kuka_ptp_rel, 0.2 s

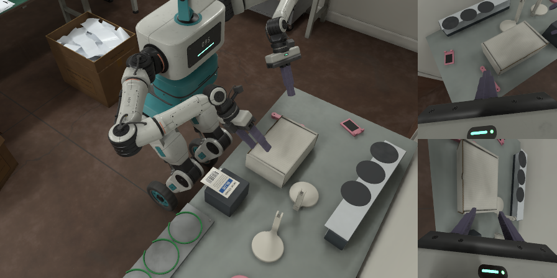R joints 89 58 -81 128 -115 71 -12, 502 -164 158, 59 22 -78, 81 -16 57, 67. L joints 109 55 -101 133 -109 65 59, 462 135 157, 53 -25 -81, -42 -91 0, 0. Torso joints 299. Base. Camera 825 -879 1141, -38 50 -78, 80 60 -1

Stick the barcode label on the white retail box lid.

R: PTP_REL {A1 0.42, A2 3.13, A3 -0.48, A4 1.91, A5 -2.28, A6 -0.61, A7 -6.80}
L: PTP_REL {A1 -0.01, A2 0.06, A3 -0.01, A4 0.00, A5 0.00, A6 -0.03, A7 -0.04}
L: GRIP(1.5)
